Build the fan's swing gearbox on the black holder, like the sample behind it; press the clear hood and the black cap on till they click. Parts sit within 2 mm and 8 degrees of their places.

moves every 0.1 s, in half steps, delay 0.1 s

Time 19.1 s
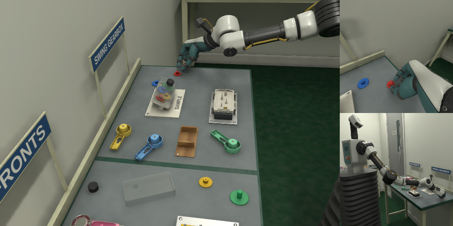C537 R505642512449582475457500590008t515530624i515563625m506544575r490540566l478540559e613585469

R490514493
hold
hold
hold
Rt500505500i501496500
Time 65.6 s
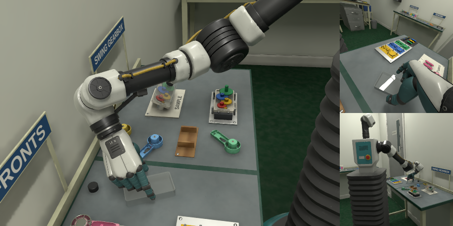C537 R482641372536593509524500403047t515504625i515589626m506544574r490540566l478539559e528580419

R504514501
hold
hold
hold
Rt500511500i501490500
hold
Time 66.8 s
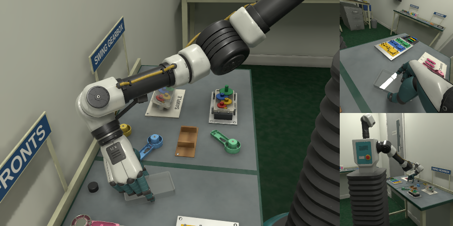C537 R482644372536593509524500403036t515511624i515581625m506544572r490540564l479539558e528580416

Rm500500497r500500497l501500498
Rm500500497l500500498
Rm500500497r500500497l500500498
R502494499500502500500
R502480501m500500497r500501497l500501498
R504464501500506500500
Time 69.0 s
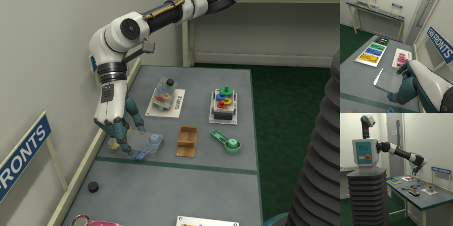C537 R476619384535593489469500405036t515512624i515581625m506545563r489543556l478542551e528561460

hold
B501502495
B504506487
Rt499515498i502485498 B507511476
B509515467
B512518458
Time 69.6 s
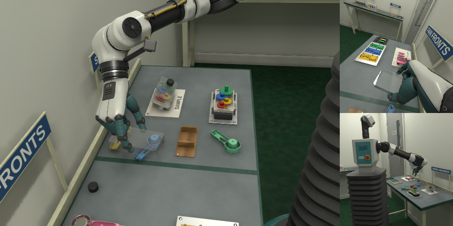C537 R477619387535593487466500406036t515512624i515581625m506545563r489543556l478542551e532561460

B515522449
Rt502516499 B517525441
B519528435
B521530429
B523533422
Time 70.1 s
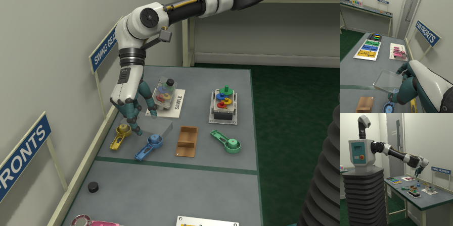C537 R482619401532593481449500414036t514511624i515581625m506545563r489543556l478542551e549561464

B524535419
B525536417
B526536416
B526536413
B525535416
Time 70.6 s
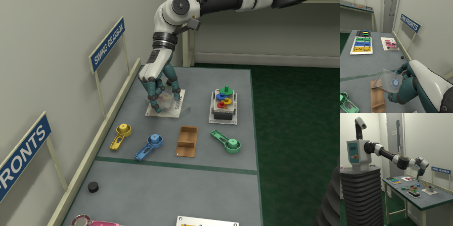C537 R496619422525593473427500432036t514511624i515581625m506545563r489543556l478542551e578561462

B525535416
B524533421
B523532425
Rt503516498 B521530429
B519528435
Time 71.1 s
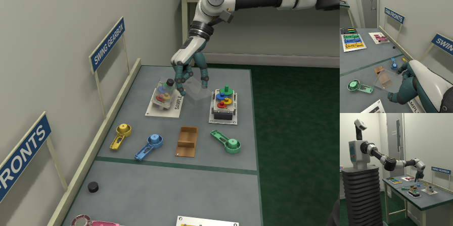C537 R514619437516593466410500456036t514511624i515581625m506545563r489543556l478542551e604561452

B516524443
B514521452
B511517460
B509513469
B506509479
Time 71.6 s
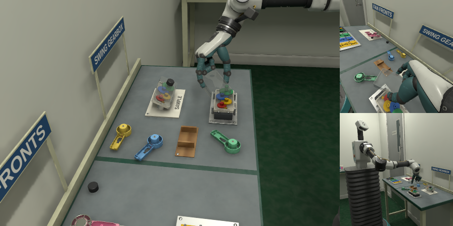C537 R528619444509593464403500475036t516512624i515581625m506545563r489543556l478542551e620561441

B503505490
hold
hold
Rt500515498
R504498499500506500500
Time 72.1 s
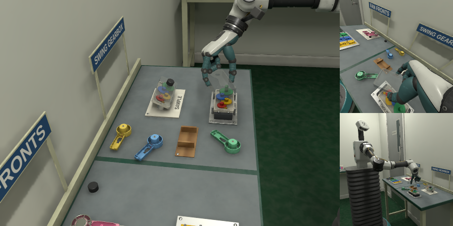C537 R531619446508593464402500478036t516512624i515581625m506545563r489543556l478542551e623561439

R507500504500512500500
R513504512500520500500
R519508520500526500500
R526512526500532500500
R527516527500536500500
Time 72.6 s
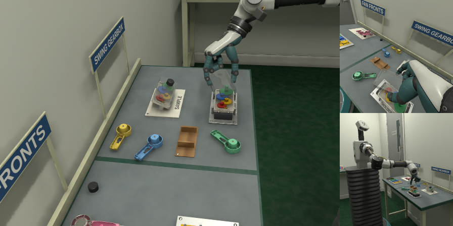C537 R533620448504593463401500490036t515512624i515581625m506545563r489543556l478542551e627555441

R521520521502534501500
R515526513502530501500
R508530507500520500500
R503528503
R500518500
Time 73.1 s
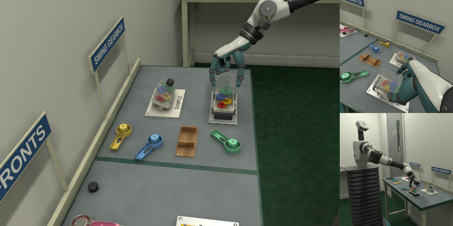C537 R537627453494593463401500515036t515512624i515581625m506545563r489543556l478542551e631545444

hold
R501498496502500501500
R501498496
hold
R499496498
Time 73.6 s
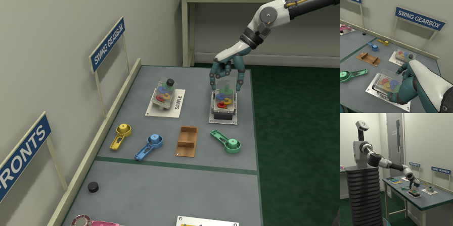C537 R538630453494593463401500516036t515512624i515581625m506545563r489543556l478542551e632550442

R499498498
R497500497
R497504497
R499510498
R501516498
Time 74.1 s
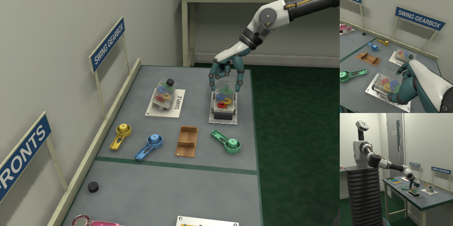C537 R537630453494593463401499516036t515512624i515581625m506545563r489543556l478542551e632552441

R501518498
R501516496
R499512496
R501510496
R501506498
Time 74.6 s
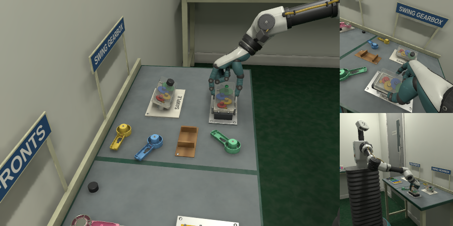C537 R537634453494593463401499516036t515512624i515581625m506545563r489543556l478542551e632559439

R499502498
hold
R499498498
hold
hold
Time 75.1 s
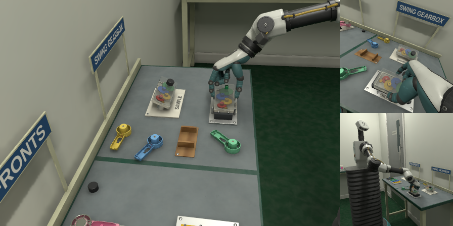C537 R537636453494593463401499516036t515511624i515581625m506545563r489543556l478542551e632561438

R501496498
Rt500512499i500489499
Rt500504500i500496500
Rt500499500i500501500
Rt500497500i500503500
Rt500496500i500504500
hold
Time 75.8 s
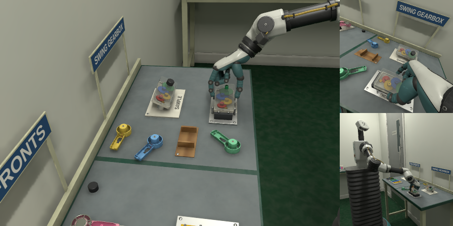C537 R537636453494593463401499516040t515509624i515583625m506545563r489543556l478542551e632561438

Rm500499503r500499502l500499501
Rt500499500m500499506r501497503l501498505
Rt500501500r500498506l500499503
Rm500500506r500499504l501499506
R501494498m500500506l501499504
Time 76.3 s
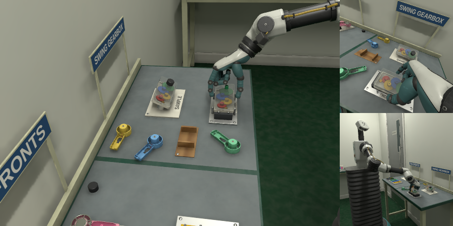C537 R537636453494593463401499516042t515507624i515586625m506544568r490540560l478540555e632561438

R501486498r500500502
R501478498r500500502
R503472497m500500501r500500502l500500501
R511474497r500500502l500500501
R526480495r500500502
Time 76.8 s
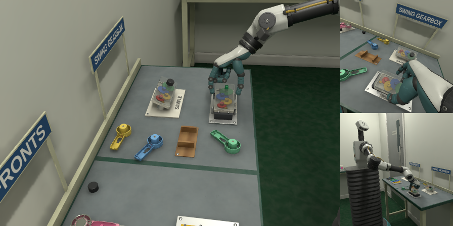C537 R538632453493593463401499516042t515508624i515586625m506544574r490540564l478539559e633556440

R540488493r500500502
R542496492
R538500492
R529504494
R516508496
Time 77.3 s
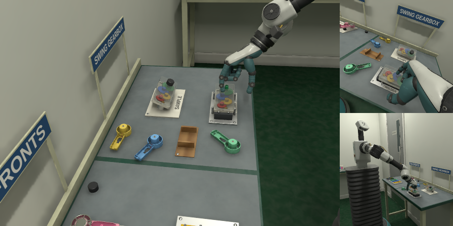C537 R546632452494593464401499516042t515508624i515586625m506543574r490540566l478539559e628533446

R507512498
R507518498
R509526498
R509532498
R511534497i497502501
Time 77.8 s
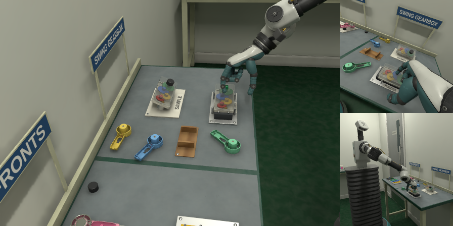C537 R546633453490593465401496516041t515508624i518584625m506543574r490540566l478539559e631538445

R514534496
R493502502500500500500t500502500
R493502502
Ri495506501
Ri495511500
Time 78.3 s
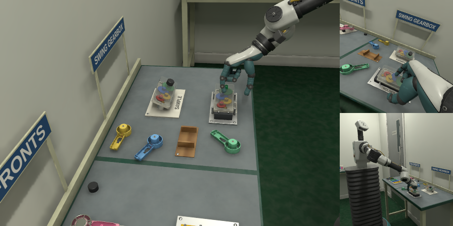C537 R544633454486593465402491516035t515509624i517576625m506543574r490540566l478539559e632542444

Ri494514500
Ri494515499
R504504501i494516499
R504502501i494516499
Ri494517498
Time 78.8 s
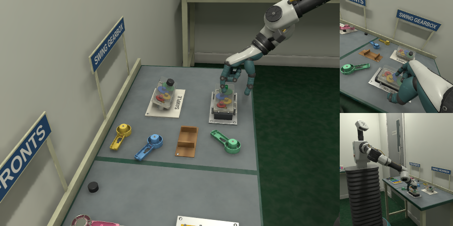C537 R545633453488593465401493515036t515510624i515579626m506543574r490540566l478539559e632541445

R502500501i494517498
R502498501i494518498
R502496501
R500496500499502496500i495517497
R498494501499504489500i496517497
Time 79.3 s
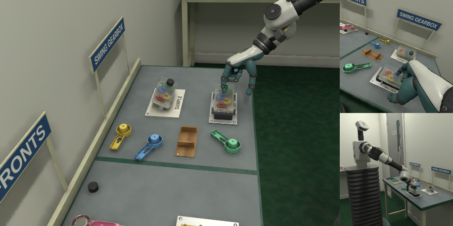C537 R546633452489593464401494515038t515510624i514583626m506543574r490540566l478539559e630537445

R495490503498504485500t500509500i499508499
R494484505499504489500i501494500
R492480500497504495500i503487500m500500499r500500499l501500499
R485480495496508499500t500504499i502485500m500500498r500501498
R475484493496510501500t500502500i501496500m500500501r500500501l500500501
